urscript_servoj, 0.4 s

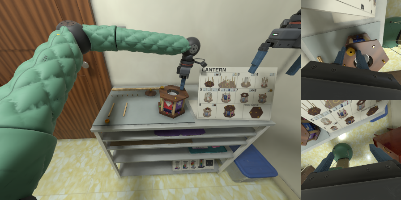R joints 129 67 -96 120 -62 107 -124, 561 -356 320, 0 0 -100, 0 -100 0, 110. L joints 113 20 -101 100 110 -83 154, 711 -91 158, 0 0 -100, -98 22 0, 33. Torso joints 450. Base. Camera 147 10 445, 80 14 -59, 16 -99 0
servoj([2.2449, 1.1722, -1.6815, 2.0966, -1.0835, 1.8732, -2.1563]) # right
rq_move(0) # right
servoj([1.9641, 0.3443, -1.7593, 1.7426, 1.9186, -1.4550, 2.6956]) # left
rq_move(177) # left
set_torso([0.450])
set_base([0.000, 0.000, 0.0000])

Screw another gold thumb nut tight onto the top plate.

servoj([1.9424, 0.3458, -1.7318, 1.7393, 1.9036, -1.4781, 2.5018]) # left
rq_move(199) # left
set_base([0.000, 0.000, -0.0002])
